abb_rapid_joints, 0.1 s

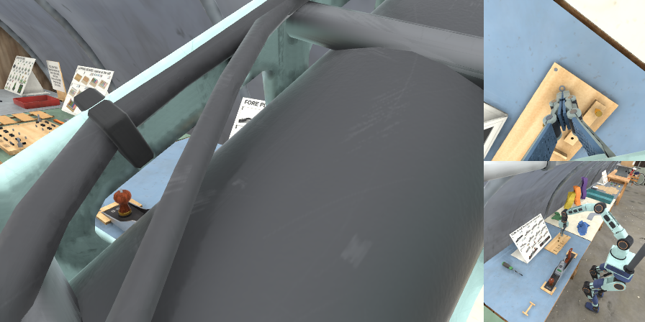R joints 15 54 15 71 -14 57 -137, 644 -62 26, 0 1 -100, -66 -75 -1, 0. Torso joints 309. Base. Camera 136 -51 423, 75 53 -41, 59 -81 4
MoveAbsJ [14.6,53.8,15.1,71.1,-14.1,56.8,-136.6], vmax, fine, tool0;
g_MoveTo 0.0;
Set_torso [309.3];
Set_base [0.0,0.0,0.0];

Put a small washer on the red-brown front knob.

MoveAbsJ [14.6,53.9,15.1,70.9,-14.1,56.9,-136.7], vmax, fine, tool0;
Set_base [0.1,0.1,0.0];
